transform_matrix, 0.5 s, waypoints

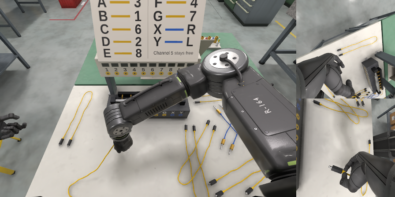R 336 117 144, 40 52 -76, -55 -53 -65, 0, tips 14 30 90, 16 43 92, 6 38 52, -8 36 47, -18 35 43. L 363 443 236, 36 -92 -16, -1 -17 98, 23, tips 13 -15 90, 14 -64 91, 5 -36 63, -8 -34 56, -18 -33 50. Base. Head 0 53. Camera 127 3 676, 61 0 -80, 0 -100 0
right matrix: 0.736 -0.549 0.397 0.336 -0.673 -0.527 0.519 0.117 -0.076 -0.649 -0.757 0.144; gripper: 0.000; thumb: 0.014 0.030 0.090; index: 0.016 0.043 0.092; middle: 0.006 0.038 0.052; ring: -0.008 0.036 0.047; little: -0.018 0.035 0.043
left matrix: 0.934 -0.006 0.358 0.363 0.351 -0.175 -0.920 0.443 0.068 0.985 -0.161 0.236; gripper: 0.023; thumb: 0.013 -0.015 0.090; index: 0.014 -0.064 0.091; middle: 0.005 -0.036 0.063; ring: -0.008 -0.034 0.056; little: -0.018 -0.033 0.050
base: 0.000 0.000 0.000
head: -0.002 0.919

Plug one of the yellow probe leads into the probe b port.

right matrix: 0.903 -0.239 0.356 0.416 -0.429 -0.495 0.756 0.138 -0.004 -0.836 -0.549 0.067; thumb: 0.016 0.044 0.083; index: 0.019 0.030 0.082; little: -0.018 0.035 0.042
left thumb: 0.014 -0.015 0.090; index: 0.014 -0.065 0.091; ring: -0.008 -0.034 0.055; little: -0.018 -0.033 0.051
